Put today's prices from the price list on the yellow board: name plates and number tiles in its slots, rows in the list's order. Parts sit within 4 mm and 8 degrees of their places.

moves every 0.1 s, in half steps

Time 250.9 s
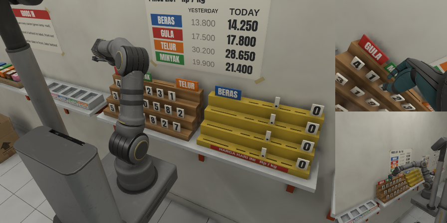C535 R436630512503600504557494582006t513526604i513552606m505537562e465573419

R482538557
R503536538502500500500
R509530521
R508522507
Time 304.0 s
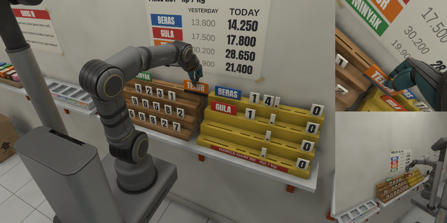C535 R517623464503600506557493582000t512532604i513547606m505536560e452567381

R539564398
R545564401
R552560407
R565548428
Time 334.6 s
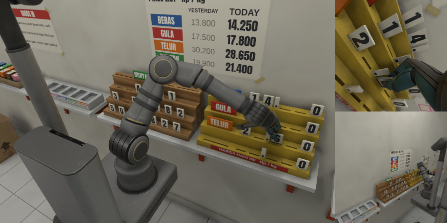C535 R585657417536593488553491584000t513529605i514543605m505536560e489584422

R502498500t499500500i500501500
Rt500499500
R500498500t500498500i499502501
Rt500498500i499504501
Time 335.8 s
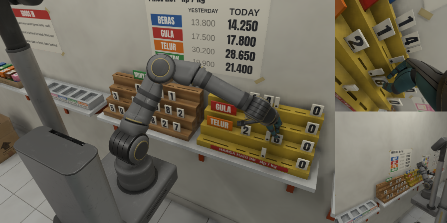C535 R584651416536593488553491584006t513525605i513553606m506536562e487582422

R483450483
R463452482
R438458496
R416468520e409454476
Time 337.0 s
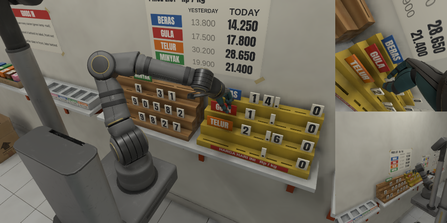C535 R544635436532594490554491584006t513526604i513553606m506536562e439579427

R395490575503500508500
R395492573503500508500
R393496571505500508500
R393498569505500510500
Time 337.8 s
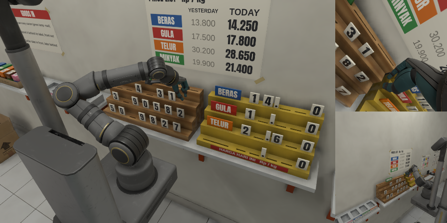C535 R500634464521598496555492583006t513526604i513553606m506536562e405603422

R390510559503500510500e447566458
R388514557505500510500
R388516555505500510500
R386518551505498508500e469566458
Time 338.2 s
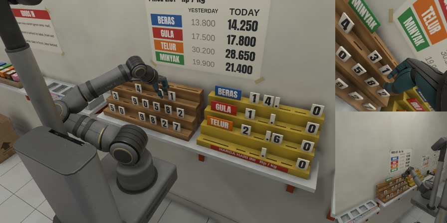C535 R482636473516599498556492583006t513526604i513553606m506536562e396615413

R389520549505498508500e478586476
R387524547503500508500e485608491
R387526547503500510500e496616500
R387526545503500508500e508612505
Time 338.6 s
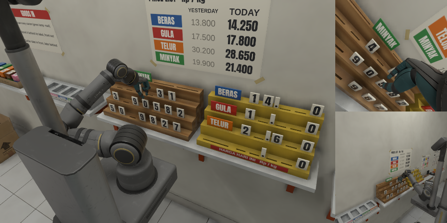C535 R457641483511599501556493582006t513526604i513553606m506536562e393634410

R387528543503500508500e512596501
R387532539503500508500e516582499
R385534538503498508500e518568499
R387536539e514550495
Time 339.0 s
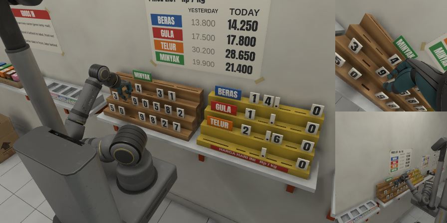C535 R435647490507600504557493582006t513526604i513553606m506536562e395651410

R387536541502498506500e512534499
R395536545502500506500e502506498
R408532556e494480504
R434528562502500504500e489462509
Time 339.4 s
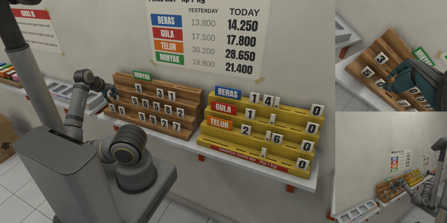C535 R415654499505600504557494582006t513526604i513553606m506536562e396653409

R468532560e491460513
R495532550e495472510
R508530533e498486504
R509524517e498494498
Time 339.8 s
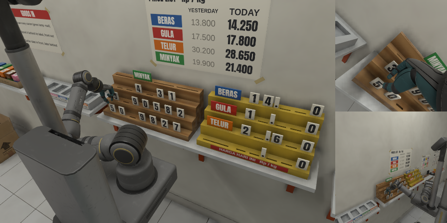C535 R410659507504600504557494582006t513526604i513553606m506536562e395647412

R506516506e497494492
R504510502e497494492
hold
hold
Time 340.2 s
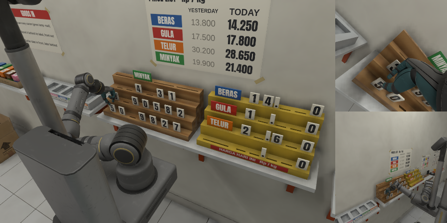C535 R411662509504600505557494582006t513526604i513553606m506536562e394647410

R502498500
hold
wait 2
Re508520507
Re513532513
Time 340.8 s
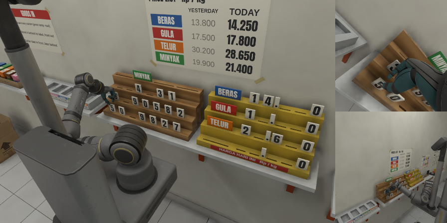C535 R411662508503600505557494582006t513526604i513553606m506536562e395647411

R504508500t500505500i500493500
R502522500e502514494
R502530498t500505500i501492499e499508488
R502526498t500505500i501493499e501512492
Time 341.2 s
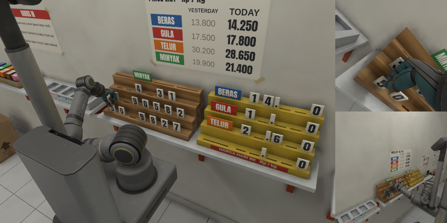C535 R411666508503600505557494582000t513530605i514546606m506536562e396651411

R502516500t500503500i501496499e504514496
R502510500t500502499m500500499
hold
Rm500500498
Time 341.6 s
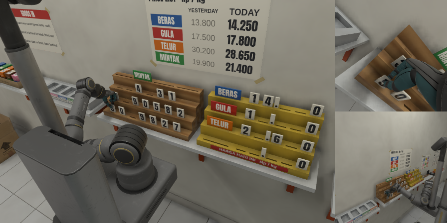C535 R411668508504600505557494582000t512530605i514545606m506536561e396653411

Rt501502499
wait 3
R502492502
R502480502
R502466500
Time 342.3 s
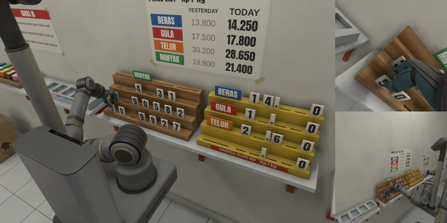C535 R411667508504600505557494582000t513530604i514545606m506536560e396652411

R500456496
R499452484e494486498
R498452464e497504488
R518456445e505530486
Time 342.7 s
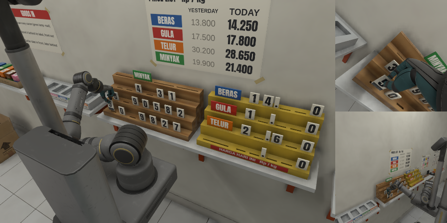C535 R410658506503600505557494582000t513530604i514545606m506536560e395650411

R550462435e513544491
R582466439e512538495
R604464449e504510500
R615460458500500500500e494480504
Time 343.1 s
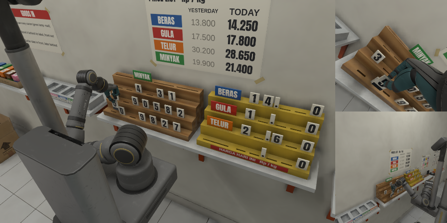C535 R422651495503600506556494582000t513530604i514545606m506536560e397656409

R619460462e486454505
R621462462e482438505
R621464460e483420509
R623466458e487406511
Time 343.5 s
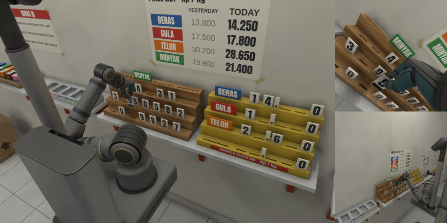C535 R444644487503600506556494582000t513530604i514545606m506536560e394645410

R621468458e497412522
R621470456e507428539
R621472454
R621476452
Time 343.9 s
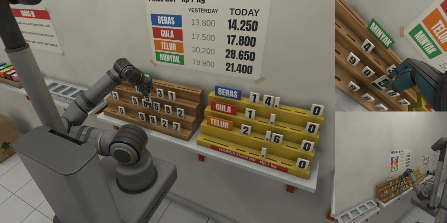C535 R466638479503600506556494582000t513530604i514545606m506536560e395630416

R620478450
R618478448e548434565
R618480446
R616484444
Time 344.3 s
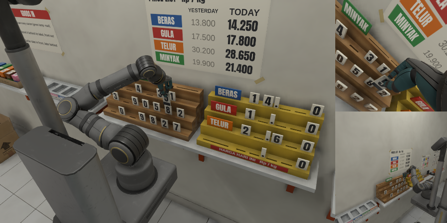C535 R485635471503600506556494582000t513530604i514545606m506536560e403617428

R616484442
R614488439500502498500e587428550
R614490437e597430543
R614492437e604432533
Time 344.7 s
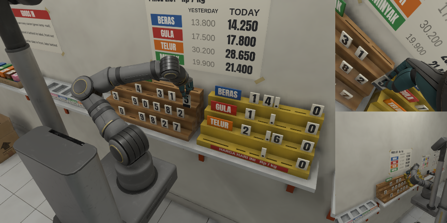C535 R509632459503600506557493582000t513530604i514545606m506536560e419602438

R613492435e611430519
R613494433e614436508
R611498431e617440496
R609500431e617448484
